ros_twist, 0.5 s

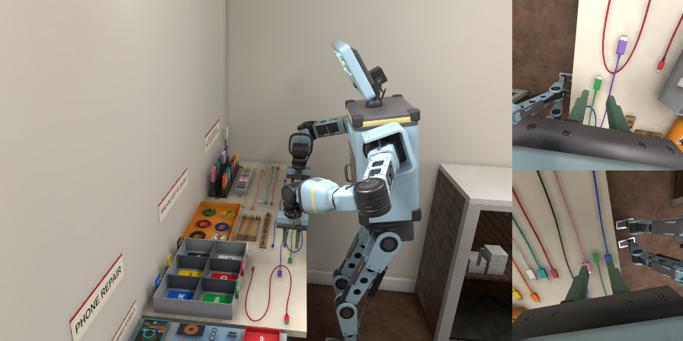R 313 -116 70, 0 0 -100, -100 -1 0, 33. L 325 388 74, 0 0 -100, 100 -4 0, 33. Base. Camera 324 1744 872, 10 -93 -35, -99 -11 3

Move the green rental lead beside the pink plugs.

right_twist: {linear: {x: 0.008, y: -0.008, z: -0.077}, angular: {x: 0.00, y: -0.01, z: -0.04}}
right_gripper: {position: 0.020}
left_twist: {linear: {x: -0.004, y: 0.008, z: -0.080}, angular: {x: 0.01, y: -0.01, z: 0.00}}
left_gripper: {position: 0.024}
cmd_vel: {linear: {x: 0.000, y: 0.000}, angular: {z: 0.000}}
